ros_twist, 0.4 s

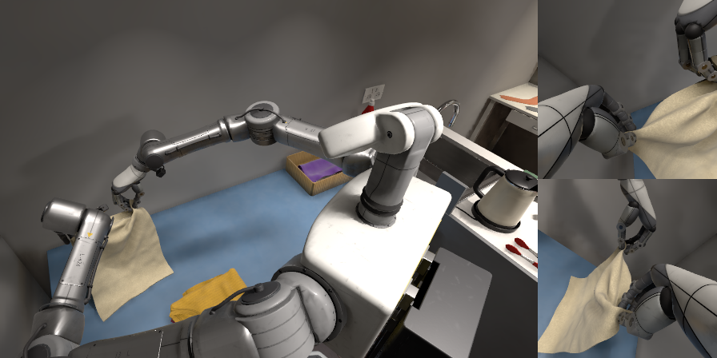R 762 107 298, 0 0 -100, 41 91 0, 1, tips 18 46 131, 26 63 135, 7 62 134, -11 59 131. L 764 289 302, 4 0 -100, -100 7 -4, 0, tips 18 -47 132, 24 -64 136, 7 -63 135, -11 -57 132. Base. Camera -17 428 1081, 44 -61 -66, -78 -62 5

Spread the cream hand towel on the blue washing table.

right_twist: {linear: {x: 0.006, y: 0.018, z: 0.164}, angular: {x: 0.02, y: 0.00, z: 0.00}}
right_gripper: {position: 0.000}
right_thumb: {thumb_x: 0.000, thumb_y: 0.000, thumb_z: 0.000}
right_index: {index_x: 0.000, index_y: 0.000, index_z: 0.000}
right_middle: {middle_x: 0.000, middle_y: 0.000, middle_z: 0.000}
right_ring: {ring_x: 0.000, ring_y: 0.000, ring_z: 0.000}
left_twist: {linear: {x: -0.035, y: 0.022, z: 0.164}, angular: {x: -0.01, y: -0.02, z: 0.23}}
left_gripper: {position: 0.000}
left_thumb: {thumb_x: 0.000, thumb_y: 0.000, thumb_z: 0.000}
left_index: {index_x: 0.000, index_y: 0.000, index_z: 0.000}
left_middle: {middle_x: 0.000, middle_y: 0.000, middle_z: 0.000}
left_ring: {ring_x: 0.000, ring_y: 0.000, ring_z: 0.000}
cmd_vel: {linear: {x: 0.000, y: 0.000}, angular: {z: 0.000}}
